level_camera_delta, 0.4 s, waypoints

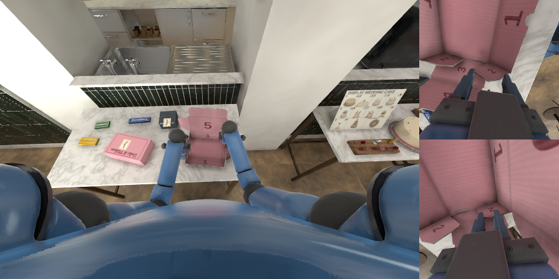R 101 781 443, 2 97 24, 8 -24 97, 23. L -147 774 353, 1 100 9, -9 9 -99, 64. Base. Head 0 60. Camera 866, 0 87 50, 100 0 0

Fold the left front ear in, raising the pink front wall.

R502510501498501500501 L508497552500500500500 B500500500 E499500
